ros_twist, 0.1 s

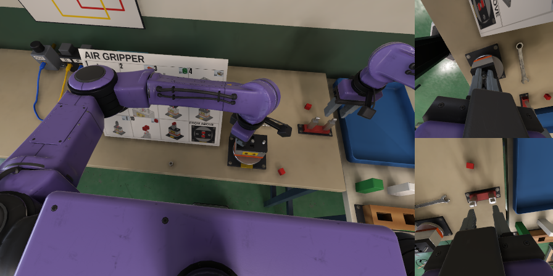R 484 -362 132, 0 0 -100, 0 -100 0, 38. L 367 -75 116, 0 0 -100, 87 -49 0, 12. Base. Head 6 66. Camera 109 4 679, 41 4 -91, 10 -99 0

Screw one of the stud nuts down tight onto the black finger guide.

right_twist: {linear: {x: 0.000, y: 0.000, z: 0.000}, angular: {x: 0.00, y: 0.00, z: 0.00}}
right_gripper: {position: 0.038}
left_twist: {linear: {x: 0.000, y: 0.000, z: 0.000}, angular: {x: 0.00, y: 0.00, z: 0.00}}
left_gripper: {position: 0.027}
cmd_vel: {linear: {x: 0.000, y: 0.000}, angular: {z: 0.00}}
head: {pan: 0.00, tilt: 0.00}
